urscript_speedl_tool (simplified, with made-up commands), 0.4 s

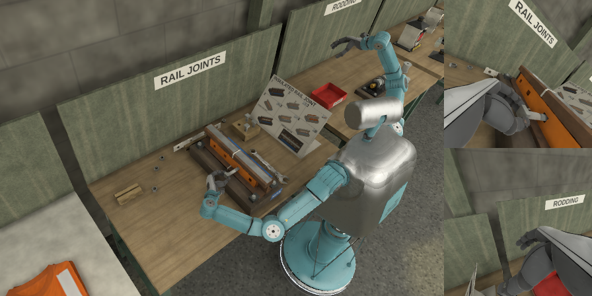R 665 848 1502, -71 71 0, 0 0 100, 83, tips 15 -2 124, 24 96 125, 6 96 125. L 115 1214 929, 73 26 63, 65 -1 -76, 20, tips 16 -29 124, 23 -64 126, 7 -64 125. Base. Camera 1329, 6 74 67, 100 -8 0

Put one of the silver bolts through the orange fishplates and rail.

right: speedl(in_tool([0.000, 0.000, 0.000, 0.00, 0.00, 0.00]), a=5)
right: rq_move(35)
right: set_thumb([0.000, 0.000, 0.000])
right: set_index([0.000, 0.000, 0.000])
right: set_middle([0.000, 0.000, 0.000])
left: speedl(in_tool([0.009, 0.000, 0.026, 0.00, 0.00, 0.00]), a=5)
left: rq_move(240)
left: set_thumb([0.000, 0.000, 0.000])
left: set_index([0.000, 0.000, 0.000])
left: set_middle([0.000, 0.000, 0.000])
set_base([0.000, 0.000, 0.000])
